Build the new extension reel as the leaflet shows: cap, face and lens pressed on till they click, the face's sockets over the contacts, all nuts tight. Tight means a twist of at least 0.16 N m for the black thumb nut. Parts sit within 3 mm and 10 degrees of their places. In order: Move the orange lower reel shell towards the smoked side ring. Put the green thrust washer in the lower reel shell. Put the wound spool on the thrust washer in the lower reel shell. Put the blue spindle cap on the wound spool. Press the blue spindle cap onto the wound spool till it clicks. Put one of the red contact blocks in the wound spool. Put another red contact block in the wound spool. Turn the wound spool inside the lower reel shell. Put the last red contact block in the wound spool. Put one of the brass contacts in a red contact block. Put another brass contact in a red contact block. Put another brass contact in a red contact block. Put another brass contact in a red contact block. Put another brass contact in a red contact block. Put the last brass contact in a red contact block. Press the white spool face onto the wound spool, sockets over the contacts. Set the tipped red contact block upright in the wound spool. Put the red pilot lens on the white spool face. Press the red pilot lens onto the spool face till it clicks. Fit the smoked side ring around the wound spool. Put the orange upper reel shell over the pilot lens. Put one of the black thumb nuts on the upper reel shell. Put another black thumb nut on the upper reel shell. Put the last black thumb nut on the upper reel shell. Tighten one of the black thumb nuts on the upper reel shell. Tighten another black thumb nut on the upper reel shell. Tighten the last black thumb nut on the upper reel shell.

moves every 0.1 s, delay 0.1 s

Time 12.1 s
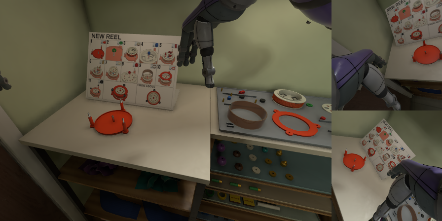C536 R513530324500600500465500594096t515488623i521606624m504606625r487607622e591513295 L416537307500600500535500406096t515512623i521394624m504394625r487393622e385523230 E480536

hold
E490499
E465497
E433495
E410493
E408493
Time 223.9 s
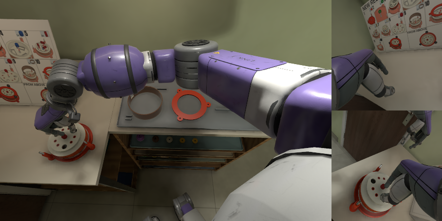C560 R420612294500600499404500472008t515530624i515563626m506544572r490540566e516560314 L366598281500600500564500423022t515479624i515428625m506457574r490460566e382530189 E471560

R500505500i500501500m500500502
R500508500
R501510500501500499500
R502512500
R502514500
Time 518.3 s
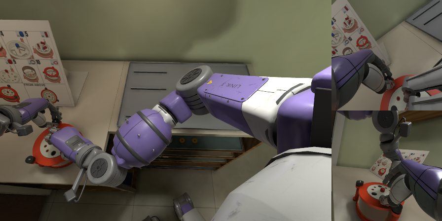C560 R417613283433573513449442564030t515525624i524570626m507570625r490540566e520574306 L405616306500600501496501400010t521466624i525442625m506441624r490457556e384544212 E471560

L499500500500520500500
L499500501500520500500t493468484i496517492
L499500501500520500500
L499500500500517499500t490468484
R501508499 L500500501500510499500
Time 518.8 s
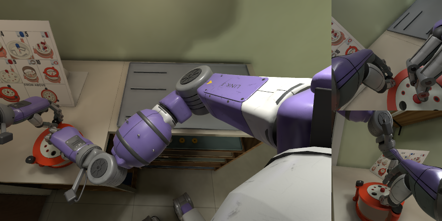C560 R417613283433573513449442564030t515525624i524570626m507570625r490540566e520574306 L404616306500600501463501407009t523465623i526442625m507441624r490457555e384541215 E471560

L500500501500505500500
Lt488468484i495516493
Rt495477500 L500500501500502500500
L500500501500502500500
R500500500500500500500 L500500500500500500500t487468484i494515494
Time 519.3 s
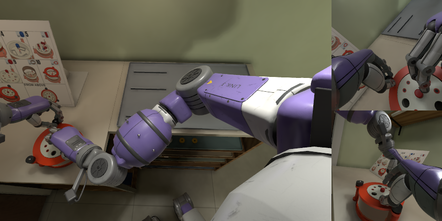C560 R417613283433573513449442564030t515525624i524570626m507570625r490540566e520574306 L404616306501600502457502410009t523465624i527443625m507441624r490457555e384542216 E471560

hold
hold
Rt495483500 Lt486468483i496517492m499514493
R500505499t495484500 L499501501
Rt496486500 L499500500500500500500
Rt496487500 L499500501t488468484i497517493m500516492
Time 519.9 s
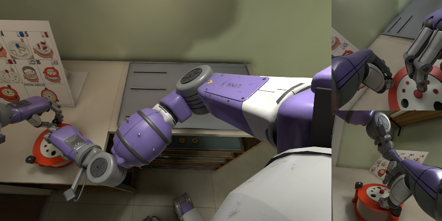C560 R417612283433573514450442564036t514519624i524570626m507570625r490540566e520574306 L405616305501600502458502409010t520465624i523442625m505439624r490457555e384542215 E471560

Rt496488501
Rt496489501
Rt496490501 Lt492473488i498513495m500514494
R499506500t496490500 Lt495490497i499505499m500505498
R499507500t497491500 Lt500501500i499499500m499500500
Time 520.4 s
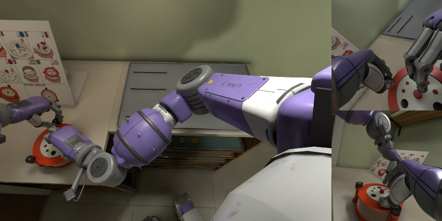C560 R417612283433573513449442564035t514520625i524570626m507570625r490540566e520574306 L405616305501600502458502409011t520466624i525442625m506439625r490457555e384541215 E471560

Rt497491500 L499500501i499499500m500499500
Rt497491500 L499499501t499501500i499499500m500498500
Rt497491501 Lt499501500i500498500m500498500
Rt497491501 Lt498505500i500494500m500495500r500501501
Rt497492501 L499500500t496507500i500491499m501493500r500502505
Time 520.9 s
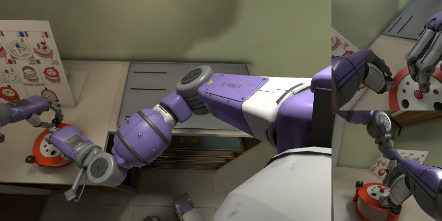C560 R417613283433573513449442564033t515522625i524570626m507570625r490540566e520574306 L404616306501600502458502409019t520470624i524437626m505435625r490457556e384541216 E471560

Lt495507500i500494500m501495500r500503506
Lt496503500m500499500r500502507
Rt497492500 Lm500501500r500501505
L500501500t499499500r500500504
Rt497493500
